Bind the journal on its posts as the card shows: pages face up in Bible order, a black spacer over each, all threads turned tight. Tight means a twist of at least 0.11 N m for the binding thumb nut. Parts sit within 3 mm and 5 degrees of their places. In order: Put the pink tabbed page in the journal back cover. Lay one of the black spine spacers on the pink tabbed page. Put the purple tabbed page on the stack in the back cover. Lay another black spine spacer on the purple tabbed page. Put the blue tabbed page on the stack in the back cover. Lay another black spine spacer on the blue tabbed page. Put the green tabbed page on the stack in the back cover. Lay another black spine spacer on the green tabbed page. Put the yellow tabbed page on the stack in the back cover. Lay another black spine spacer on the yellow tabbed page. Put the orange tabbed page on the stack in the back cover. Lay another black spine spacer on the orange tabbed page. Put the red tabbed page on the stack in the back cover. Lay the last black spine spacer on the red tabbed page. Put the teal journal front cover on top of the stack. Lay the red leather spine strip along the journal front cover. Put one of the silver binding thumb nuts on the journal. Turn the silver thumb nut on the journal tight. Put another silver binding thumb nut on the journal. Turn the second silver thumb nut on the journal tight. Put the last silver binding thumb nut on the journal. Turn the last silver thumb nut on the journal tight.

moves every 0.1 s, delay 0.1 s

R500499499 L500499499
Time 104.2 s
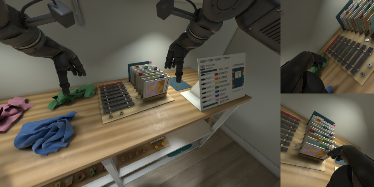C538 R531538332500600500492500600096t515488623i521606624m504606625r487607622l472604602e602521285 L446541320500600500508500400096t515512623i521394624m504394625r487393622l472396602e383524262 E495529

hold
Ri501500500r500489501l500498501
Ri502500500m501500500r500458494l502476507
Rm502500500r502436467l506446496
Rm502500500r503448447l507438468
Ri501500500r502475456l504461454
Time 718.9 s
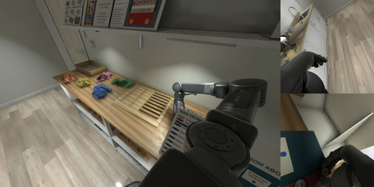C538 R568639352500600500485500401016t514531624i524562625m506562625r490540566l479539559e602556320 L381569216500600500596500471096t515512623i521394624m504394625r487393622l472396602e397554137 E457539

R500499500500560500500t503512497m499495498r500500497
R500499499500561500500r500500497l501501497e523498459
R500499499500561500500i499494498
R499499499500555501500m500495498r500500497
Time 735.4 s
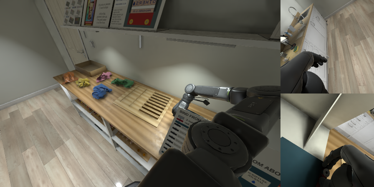C538 R568640352500600500432500426026t515527624i524567625m506569625r490540563l479539557e608556311 L381570216500600500596500471096t515512623i521394624m504394625r487393622l472396602e397554137 E457539

R499500500500455500500i500499500m500498500r500500502l500500502
R499499500500457499500t500505500i500494500m500494500r500501502l500500502
R498499500500462499500t500504500i500495500m500489500
R498500500500473499500t500504500i500495500m500495500
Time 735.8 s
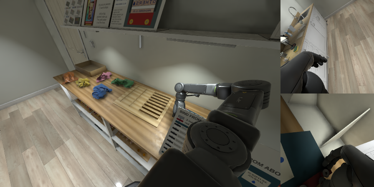C538 R568639352500600500488500401025t515528624i524567625m506568625r490540565l479539559e602556320 L381570216500600500596500471096t515512623i521394624m504394625r487393622l472396602e397554137 E457539

R498500500500487500500t500499500i500495500m500494500
Rt499502499i500499499m500499499
R499499500t500507498i499498499m500497499r500500498l500500498
Rt500510498i499498499m500497498r500500497l501500497
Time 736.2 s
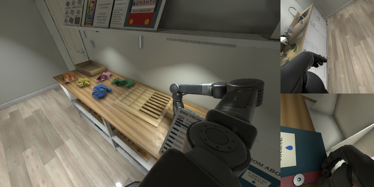C538 R567640352499600501512501401017t516529624i524561625m506560625r490540566l479539560e601557322 L381570216500600500596500471096t515512623i521394624m504394625r487393622l472396602e397554137 E457539

Rt500505499i500499500m500499499
R499499500499501499500t500505499m500498499r500500497l501501497
R499499500500504499500t500506499i500499500r500500497
R499499500500514500500t500507498i500498499m499497499l500500498
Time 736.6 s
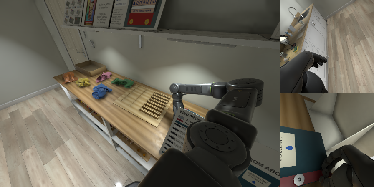C538 R567640352500600500511500401015t516530624i523560625m507560625r490540562l479539556e600557323 L381570216500600500596500471096t515512623i521394624m504394625r487393622l472396602e397554137 E457539

R499499500500526500500t500505499i500499500r500500497l500500498
R498499500500536500500t501506498r500501498e511501487
R499499500500542500500t502507498i499499500r500501498l500501498
R498499500500545500500t502508498i499497499m500496499r500501498
